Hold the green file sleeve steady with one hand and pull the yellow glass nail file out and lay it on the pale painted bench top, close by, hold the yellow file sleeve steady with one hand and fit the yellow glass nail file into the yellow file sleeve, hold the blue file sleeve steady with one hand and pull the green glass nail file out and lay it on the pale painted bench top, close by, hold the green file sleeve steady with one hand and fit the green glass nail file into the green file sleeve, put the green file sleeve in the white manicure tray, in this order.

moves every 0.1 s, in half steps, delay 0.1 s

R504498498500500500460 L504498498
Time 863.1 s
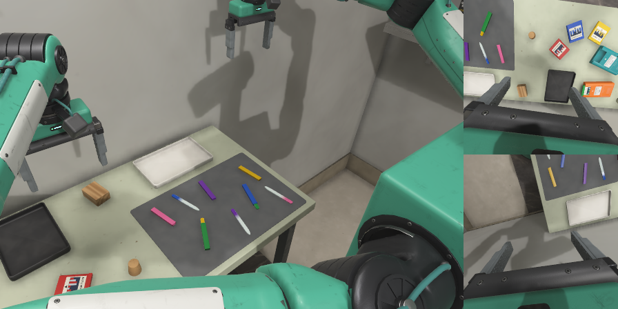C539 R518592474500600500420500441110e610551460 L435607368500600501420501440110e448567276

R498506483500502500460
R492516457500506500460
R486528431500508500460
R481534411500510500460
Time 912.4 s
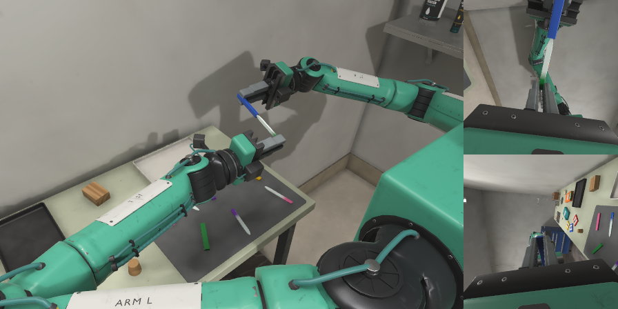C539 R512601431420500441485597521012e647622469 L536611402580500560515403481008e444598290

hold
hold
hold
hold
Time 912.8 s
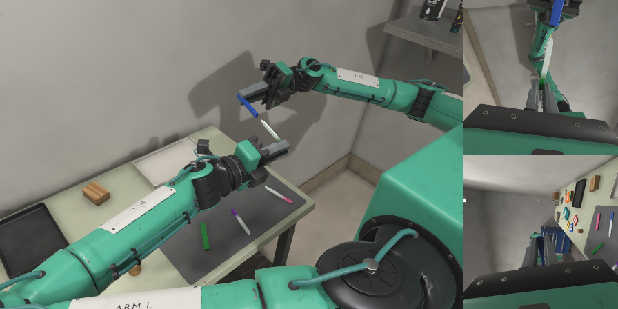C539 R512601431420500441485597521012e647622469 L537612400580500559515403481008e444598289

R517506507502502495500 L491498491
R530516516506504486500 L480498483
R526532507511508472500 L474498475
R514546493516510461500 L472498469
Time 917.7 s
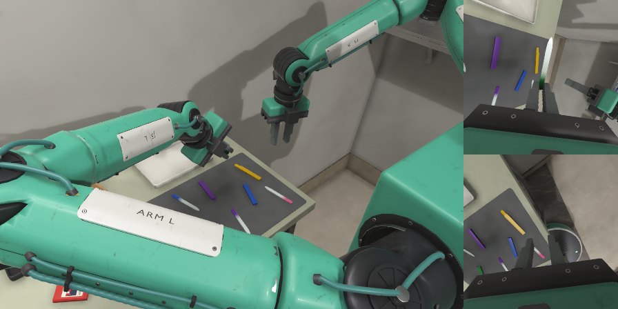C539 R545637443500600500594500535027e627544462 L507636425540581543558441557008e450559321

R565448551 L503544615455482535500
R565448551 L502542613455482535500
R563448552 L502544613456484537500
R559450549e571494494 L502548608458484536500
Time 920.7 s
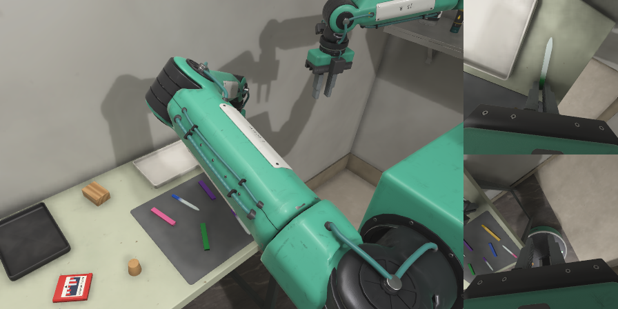C539 R569617464500600500594500535027e660542461 L507667461500600499556501583008e486571380

hold
hold
L499498498500500500519
hold
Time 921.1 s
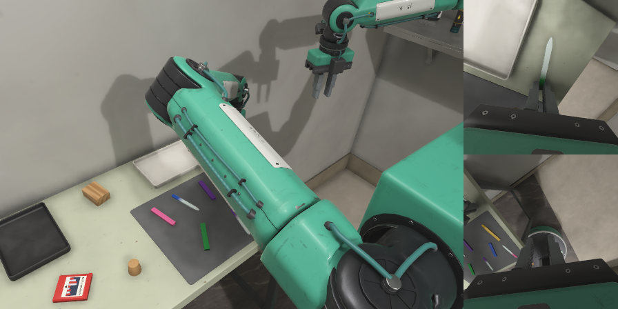C539 R569617464500600500594500535027e660541461 L507667461500600499555501583008e486571380

hold
hold
R494502496500498500500 L500490496
R474512497500492500500 L499464489500502500500
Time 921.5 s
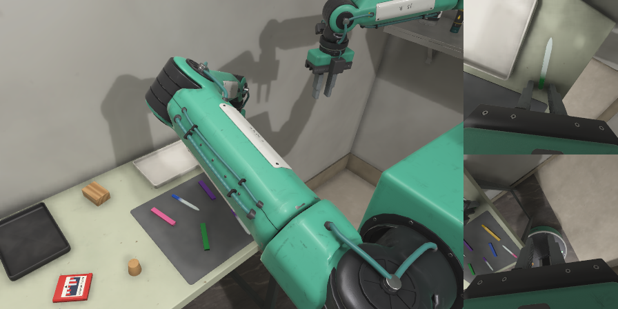C539 R569617464500600500594500535027e660541461 L507667461500600499556501583027e486571380

R454522496500486500500 L496444473500506500500
R436532496500482500500 L488450435500516500500
R422540496500480500500 L483466397500526500500
R413544496500476500500 L481478380500530500500
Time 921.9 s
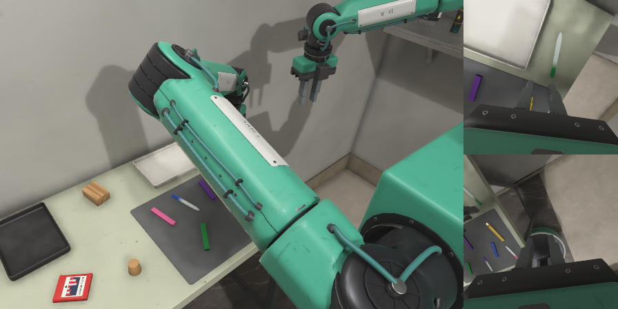C539 R556624464500600499588500547027e645544464 L505657449499600499564501576027e478560370

R411546495503474501500 L483484375499532498500
R411548497501474502500e402530504 L483488375499532498500
R411546497501476502500 L482488373499532498500e434494405
R410546497501474502500 L481488371497534499500e435502398
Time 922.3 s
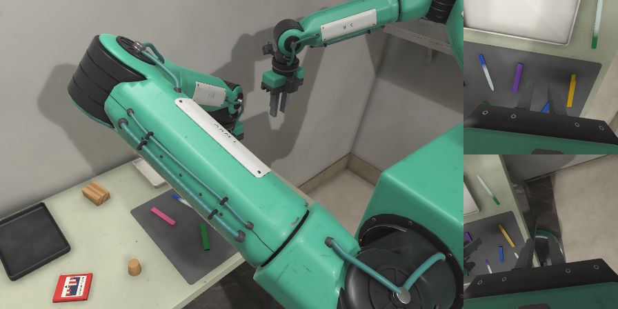C539 R539633463501600499579500561027e630548465 L502654426499600500579501562027e468553356

R407548496501474502500 L481488371497534499500e439510394
R410548497501474502500 L484488372498532501500e443520388
R414546497501476502500 L483488375498532501500e450520384
R417550498501476502500 L483488375499532498500e454534373
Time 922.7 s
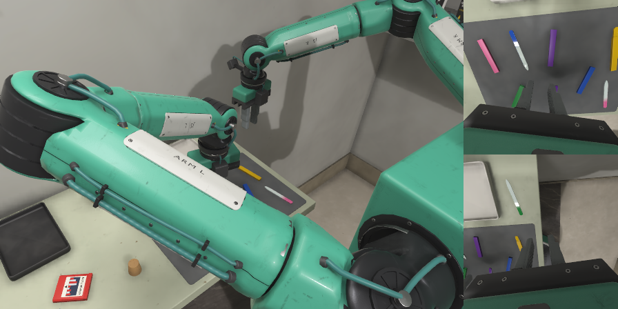C539 R519644463501600500566500575027e610557463 L498652399499600500591501541027e455554332

R430552498501478502500 L485494383497530499500e461540379
R453556499501486502500 L487516401497526499500e470550403
R476554501501494502500 L493534430498518501500e479556435
R495544504 L499542465498508501500e488546475
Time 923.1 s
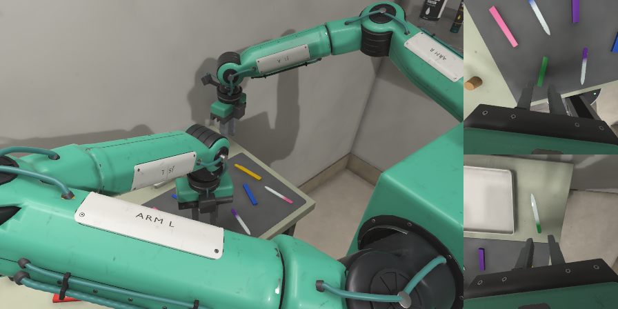C539 R506657462501600500556500583027e594571459 L494654375500600500598500520027e446565304

R504530503 L502536490
L502520499
R504502498
L502498499500500500500
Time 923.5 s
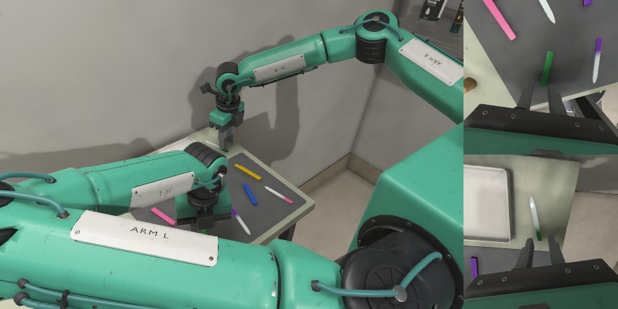C539 R506661463500600500556500583027e593573459 L494660374500600499598501519027e445569304

hold
hold
R503498501
R505498502 L504498500
R508498503 L505498502
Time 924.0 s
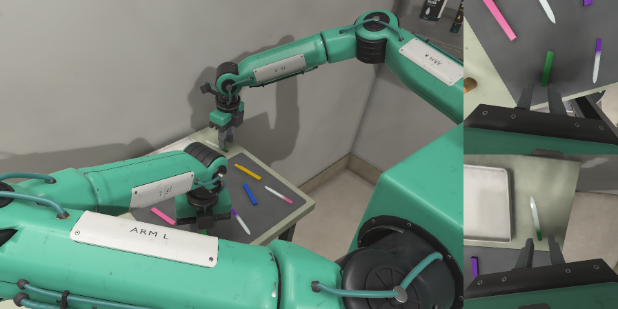C539 R506661463500600500556500583027e593573459 L494659374500600499598501519027e445569304

hold
hold
R502498499 L503498501
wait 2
R503502496 L504502498
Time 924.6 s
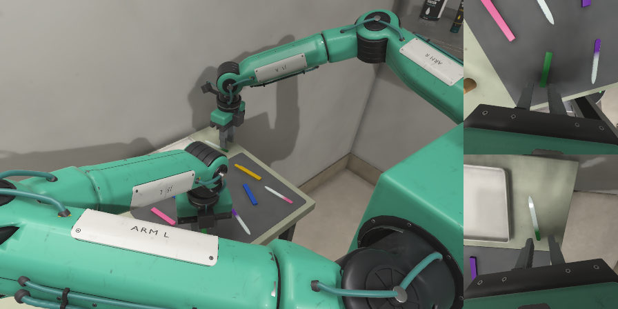C539 R506661463500600500556500583027e594573459 L494659374500600499598500519027e445569304

R503506496 L506506499
R504508494 L506510499
R504508494 L504510500
R502508495 L504508500
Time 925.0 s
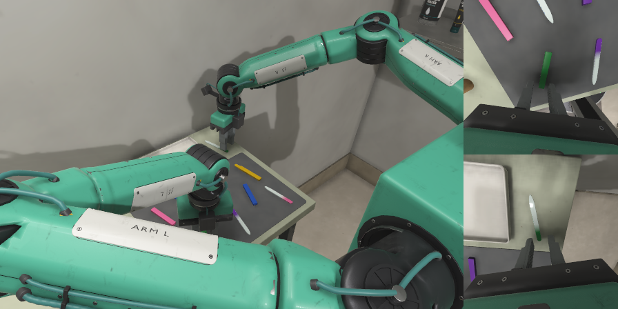C539 R506662462500600500556500583027e593573459 L495661374500600499598501519027e445569305

R503508496 L506508499
R503508496 L506508499
R503508496 L504510500
R504508498 L504510500500498500500
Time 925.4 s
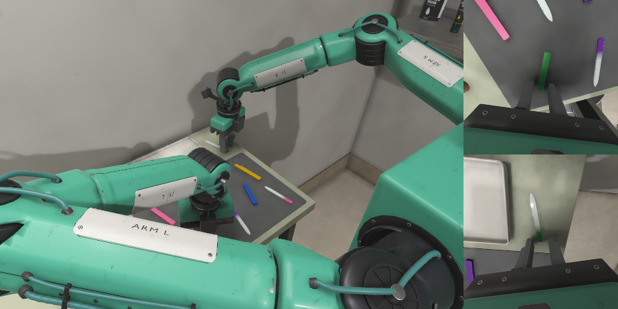C539 R506665461500600500556500583027e593574459 L495663374500600499598500519027e445571306

R504508498 L504510498
R504508498 L504508498
R502508499 L502508499
R503508501 L503508501
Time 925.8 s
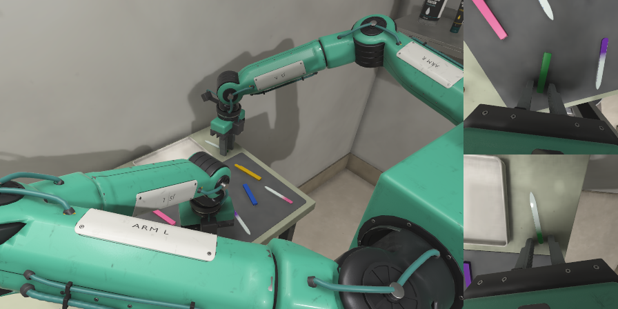C539 R506667461500600500556500583027e593576459 L496666374500600499598500520027e445572307

R503498501 L503496501
hold
hold
R504498498
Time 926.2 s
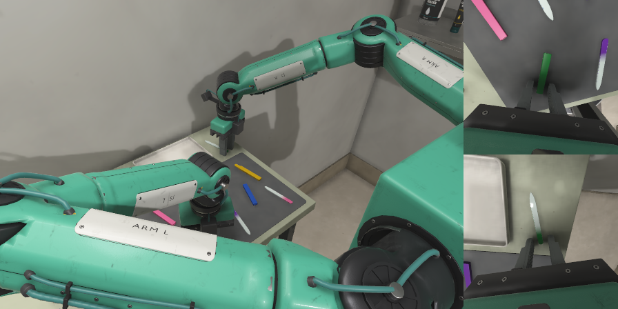C539 R506667461500600500556500583027e593576459 L496666374500600499598500520027e445572308

L502496499
hold
L502500499
L502504499
L502506499
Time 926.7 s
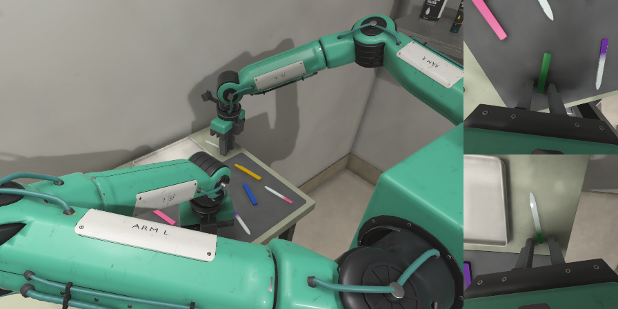C539 R506667461500600500556500583027e593576459 L496666374500600499598500520027e445572307

L502506499
L502498499
hold
hold
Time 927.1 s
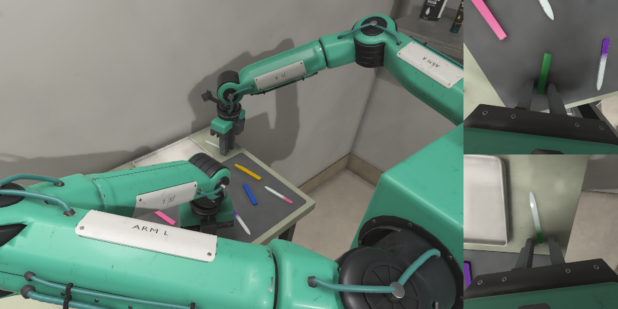C539 R507667461500600500556500583027e593576459 L495666374500600499598500520027e445573307

hold
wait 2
R502498499500500500473 L504498500500500500473
hold
hold
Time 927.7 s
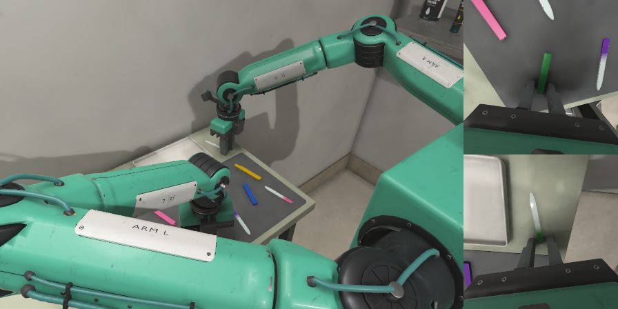C539 R506667461500600500556500583011e593576459 L496666374500600499598500520013e445573307

L502498499
R504496500 L502494499
R504478500 L504470500499498498500
R505458497499500503500 L508444503497494495500
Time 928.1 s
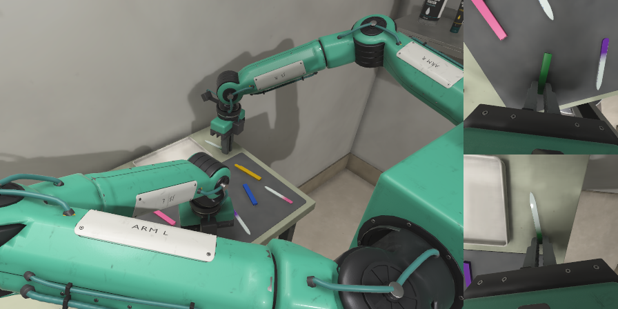C539 R507666461500600500556500583008e593576459 L496666374500600499598500520012e445573307

R512448483498494514500 L519432506490482485500
R522452467496488524500 L529434510485472474500
R528466457493484532500 L536440514482466467500e503492505
R530476452493482537500 L537448516480464463500e501496506
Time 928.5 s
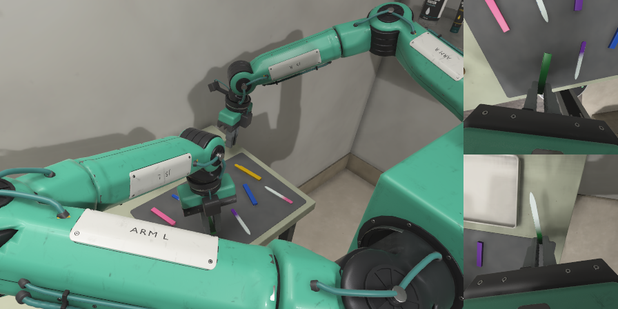C539 R509656457488599498551508586008e601569462 L500652376515599493593489535012e445569305

R533478448492482539500 L537450517480462463500
R534478446492482539500 L537450516480462463500
R534480446492482539500 L537450516481462465500
R534480446492482539500 L537448517481462465500
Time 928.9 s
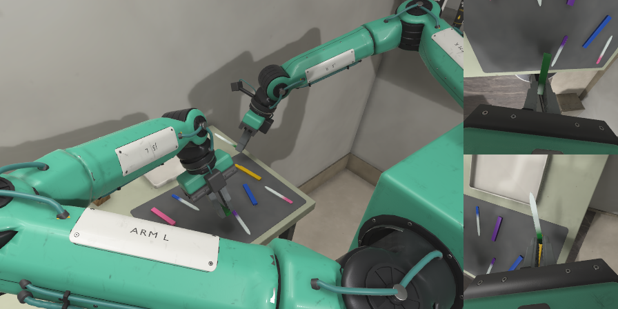C539 R516652446461592490534524591008e620568469 L507641380544589487574473562012e445569305

R534478448492482539500 L536448520481462465500
R536476447492482539500e577526511 L536448520480462463500
R535476445494482538500 L534448519482464462500
R535476445494480538500 L532446520482462462500e497512486
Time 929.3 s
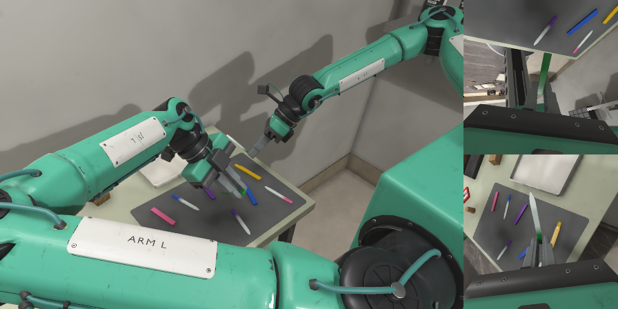C539 R524647433436574478510536593008e641573473 L516629384571570492541468585012e445573303

R535476445492480539500 L533446522481462465500
R536478447492482539500 L533446522481464465500
R539478443492482539500e557538499 L533446522480462463500
R539474443492482539500 L531446523482462462500
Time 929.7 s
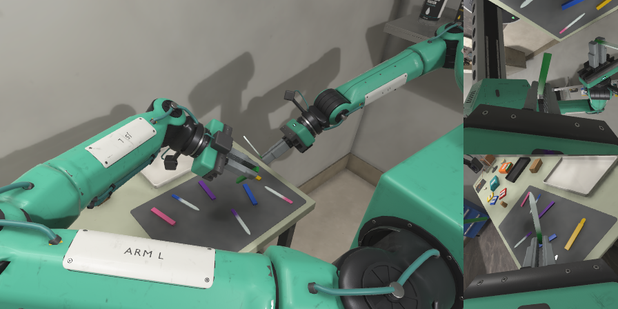C539 R531643423423555467489539591008e653581473 L522619389586551503512474596012e444574301

R537474444494482538500 L528446522482462464500
R539476443493482537500e513484496 L528448522481462465500
R538474441494482538500e505488497 L526446525482462464500
R540476440492480539500e504500500 L526446525482462462500
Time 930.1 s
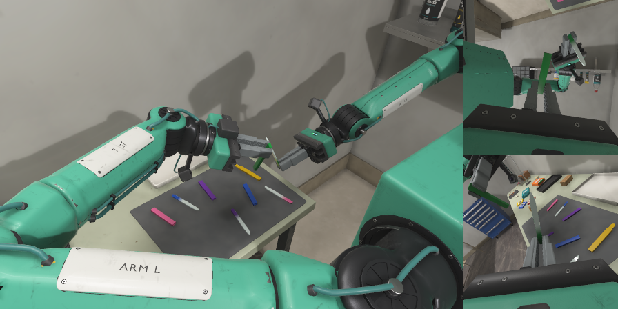C539 R540637411416527453463536586008e662583472 L528606395593526526475491596012e444578294

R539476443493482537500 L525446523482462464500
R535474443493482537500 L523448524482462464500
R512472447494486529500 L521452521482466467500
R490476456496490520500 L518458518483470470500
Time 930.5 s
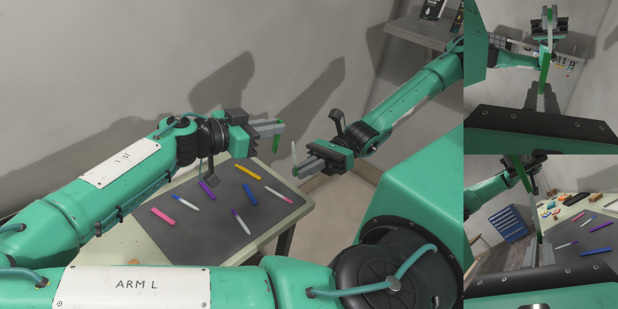C539 R546632400418505443447529579008e664587472 L533596400588509546453511587012e444580291

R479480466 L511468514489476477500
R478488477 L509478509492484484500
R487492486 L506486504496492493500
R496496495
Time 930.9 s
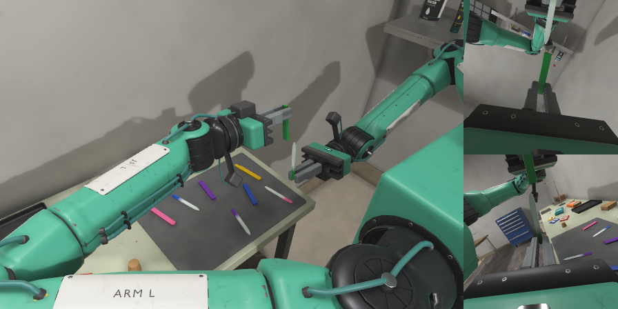C539 R542629394420500440442526577008e658592473 L535590403581501559443526578012e444583290

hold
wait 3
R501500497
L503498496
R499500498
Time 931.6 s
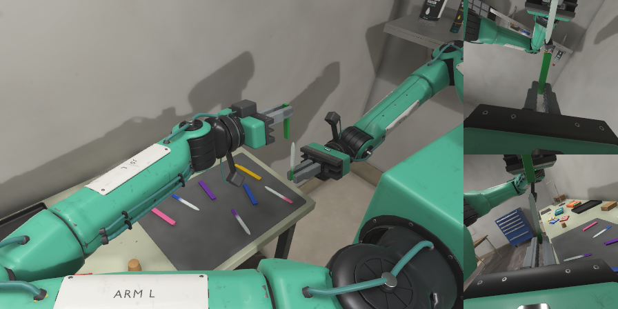C539 R541629394420500440443526577008e657593473 L535590403580501559443526578012e444583290

hold
R501498497
hold
R498498496506498495500
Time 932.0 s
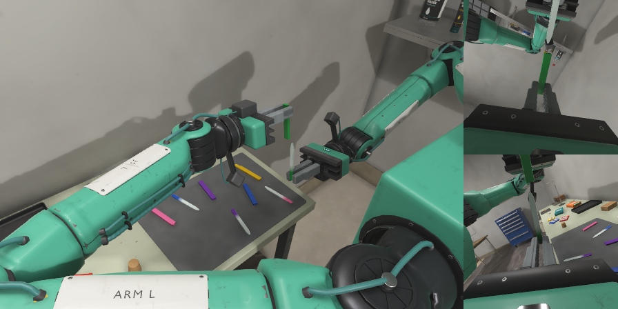C539 R541629394420500440443526577008e657593473 L535590402581501559443526578012e444583290

R493500495511496490500
R493500495509496491500
hold
hold
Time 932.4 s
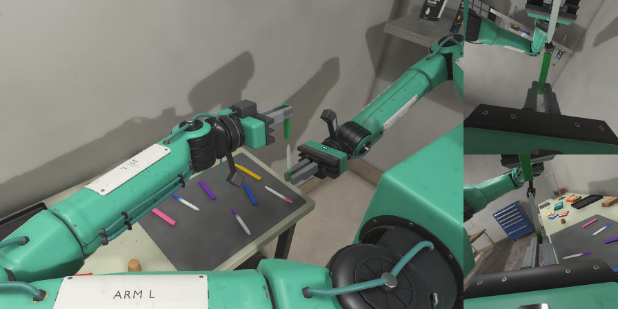C539 R540629393421508439442525578008e655589474 L535590402581500559443526578012e444583290

hold
hold
hold
R500494500
R499490503
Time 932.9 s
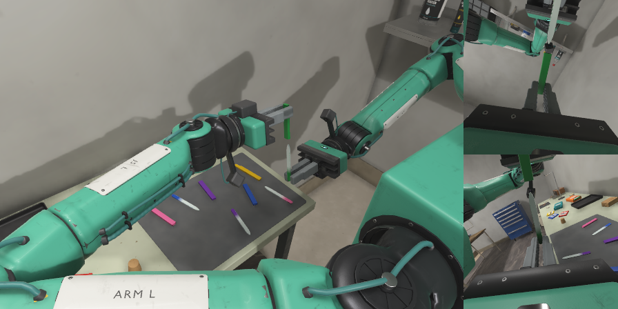C539 R540629393421508439442525578008e655589474 L535590402581501559443526578012e444583290

R499488503502500499500
R498490501
R500494500
hold
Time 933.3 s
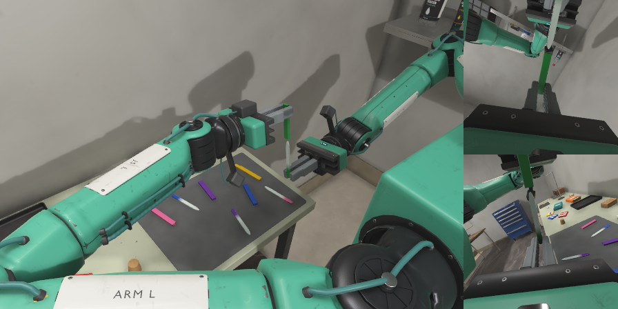C539 R539627394421508439442525578008e654586474 L535590402581501559443526578012e444583290

hold
R502496499
R502494499499500498500
R500492500
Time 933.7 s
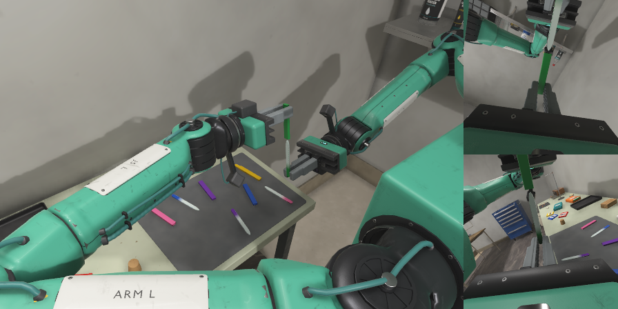C539 R539627394421508439442525578008e655586473 L535590402581501559443526578012e444583290

R500492500
R500492500
R500492500
R500490500
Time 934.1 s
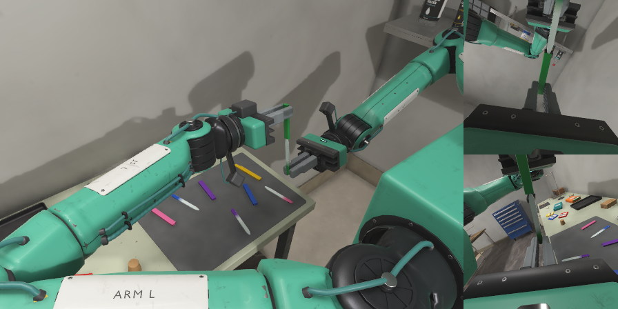C539 R539625395421509439443526578008e654584473 L535590402581501559443526578012e444583290

R502490499
R502492499
hold
hold
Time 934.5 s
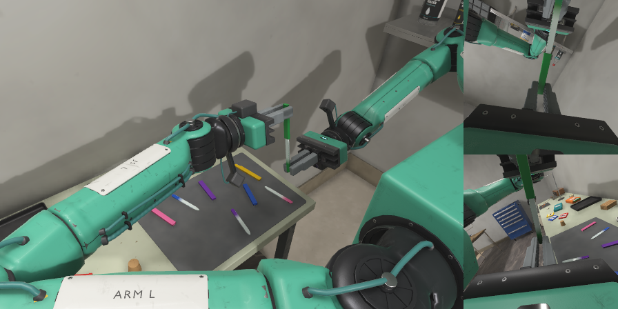C539 R539624395421509439443526578008e655583473 L535590402581501559443526578012e444583290

hold
R500488500
R497476504
R496466506
R496460506
